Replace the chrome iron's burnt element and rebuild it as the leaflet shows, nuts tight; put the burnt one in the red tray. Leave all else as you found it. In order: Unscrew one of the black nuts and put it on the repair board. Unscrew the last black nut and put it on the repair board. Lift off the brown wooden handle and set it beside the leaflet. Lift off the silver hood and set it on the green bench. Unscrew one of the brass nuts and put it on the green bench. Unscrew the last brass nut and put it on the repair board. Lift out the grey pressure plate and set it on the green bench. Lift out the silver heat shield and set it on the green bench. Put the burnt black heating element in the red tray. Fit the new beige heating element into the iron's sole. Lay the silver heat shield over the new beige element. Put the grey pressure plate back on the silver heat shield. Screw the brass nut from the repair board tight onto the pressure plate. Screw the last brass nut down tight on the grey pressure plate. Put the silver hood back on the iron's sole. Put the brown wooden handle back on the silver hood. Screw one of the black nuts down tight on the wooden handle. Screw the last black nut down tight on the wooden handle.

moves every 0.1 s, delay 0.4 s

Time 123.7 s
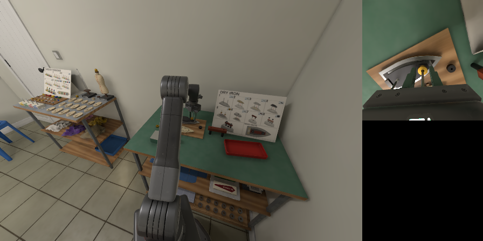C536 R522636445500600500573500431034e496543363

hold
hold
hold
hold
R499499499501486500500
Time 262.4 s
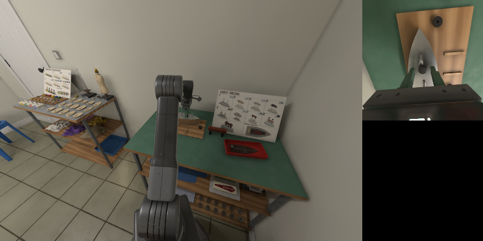C536 R512630448499600500473500404041e491542362

R543486467500500499505
R547495465
R548498464
R548503464
R547507465
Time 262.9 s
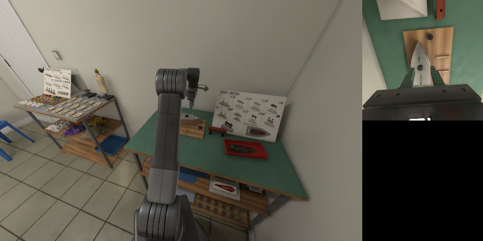C536 R522609441499600500473500404041e495534354

R544516466
R540525469
R529533476
R519537485
R509530492
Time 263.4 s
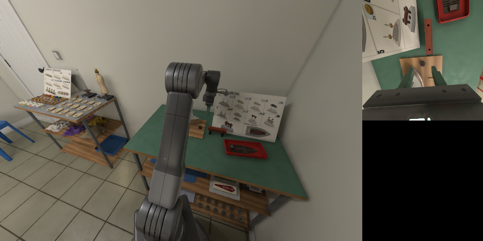C536 R549610422500600500473500404046e505528344

R502519496
R499508498
hold
hold
hold
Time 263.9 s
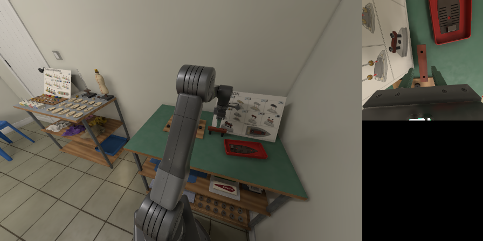C536 R564627412500600500473500404046e513530343

R500504499
R500509499
R500512499
R499513499
R499512499
R499509499
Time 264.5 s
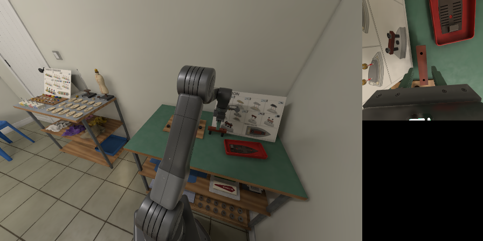C536 R564630411500600500473500404046e514531344

hold
R499501499
R499499499500501500460
R500499499500501500460
R500499499500500500460
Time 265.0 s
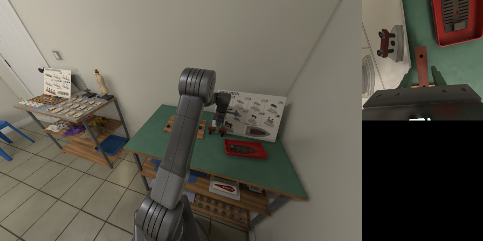C536 R564637412500600500473500404046e515533347

hold
hold
R499499499500500500474
hold
hold
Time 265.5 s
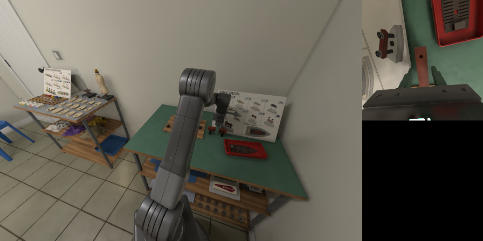C536 R564638412500600500472500404046e515533347

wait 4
R500492499
R500482499
R499467499
R497454500
R493445504
R487443508
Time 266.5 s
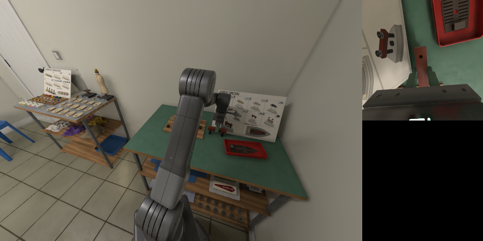C536 R564637411500600499473499404025e515533347

R477448515
R469455521
R460468528
R455478532
R452489534
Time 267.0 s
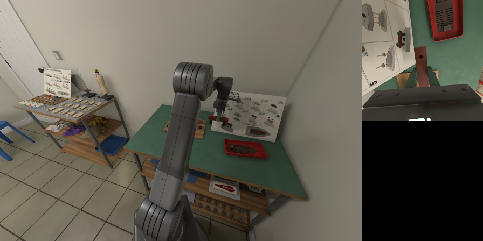C536 R561612414500600500473500404025e510527340

R451495534
R450498535
R451500534
R456505529
R465510523501501501500
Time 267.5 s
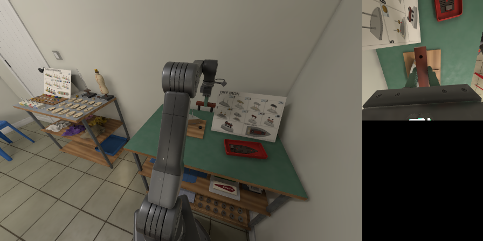C536 R539596429500600499473499404025e501529345

R479513514
R491513506
R497507500
hold
R500499499
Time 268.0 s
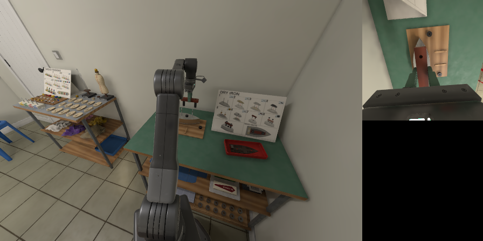C536 R515599446500600499472499404025e492537357

hold
hold
hold
R499503498
R499507498500499499500
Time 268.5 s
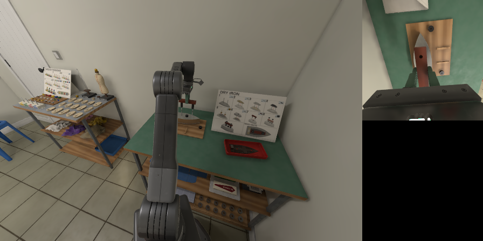C536 R512602448499600500472500404025e491538358

R499508499
R499507499
hold
hold
R500499499
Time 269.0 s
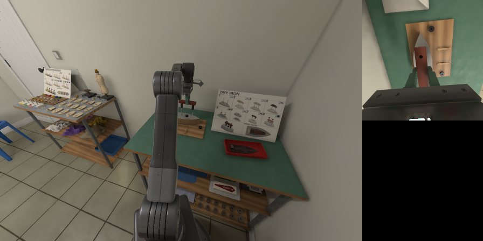C536 R512605448500600500473500404025e490538358

hold
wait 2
R499504498
R499510498
R499518499
R499524499
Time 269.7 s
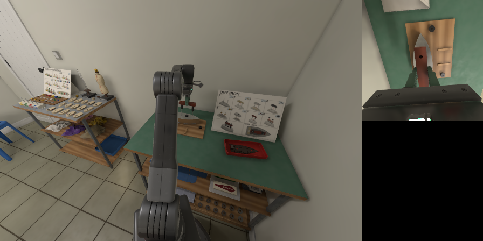C536 R513607448500600500473500404025e490538359

R500525499
R500522499
R500516499
R499510498
R499504498
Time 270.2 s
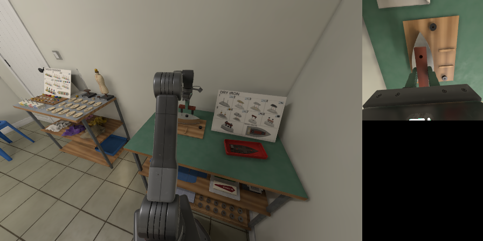C536 R512616448500600499473500404025e490539360

R499500499
hold
hold
hold
R500500499500500500518
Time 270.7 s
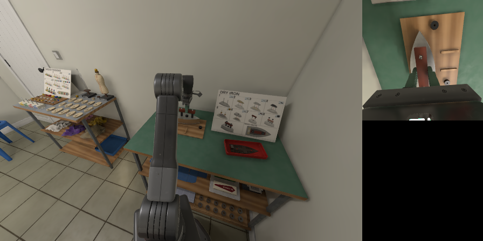C536 R512623448500600500473500404025e491540361

hold
hold
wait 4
R499498499
hold
hold
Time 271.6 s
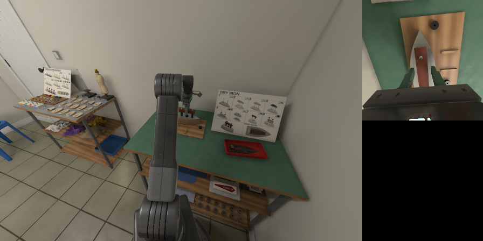C536 R513623448500600500473500404043e491541361

hold
R500492499
R500483498501499500500
R503473496501492500500
R506469493500481500500
R512475488500465500500
R517485484500452500500
R519494482500446500500
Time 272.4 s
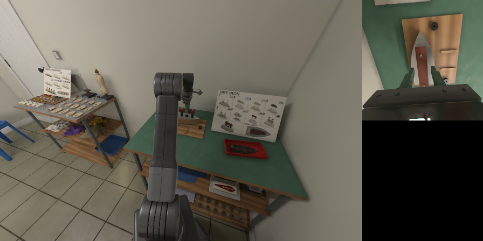C536 R513618448500600500475500403043e491540360

R519500482499444500500
R520503483499444500500
R520506483500445500500
R519511482500445500500
R519516482500445500500
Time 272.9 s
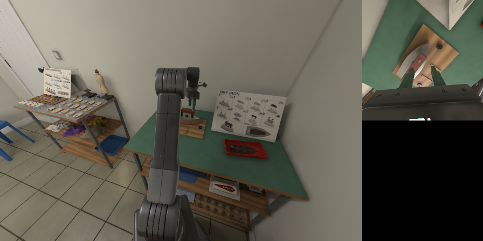C536 R521609441500600500551500414043e494534354

R519527483500445500500
R518537484500448500500
R513545487500461499500
R507545491501476499500
R503535495500488500500
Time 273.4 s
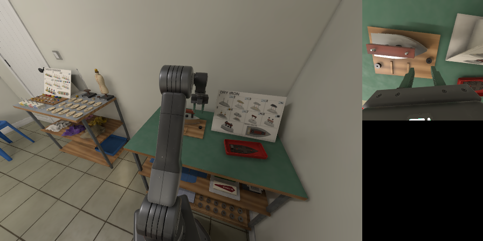C536 R532616432499600500600501502043e499531350

R501521498500496500500
R500509499
hold
R499499499
hold
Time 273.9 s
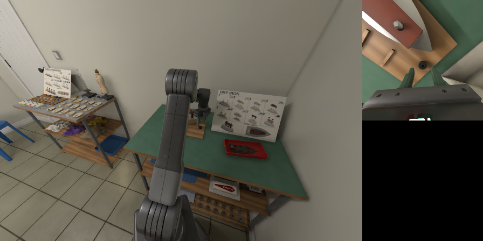C536 R538638427500600499585501552043e503535353

hold
R499503499
R499507499
R499509499
R499510499
R500509500
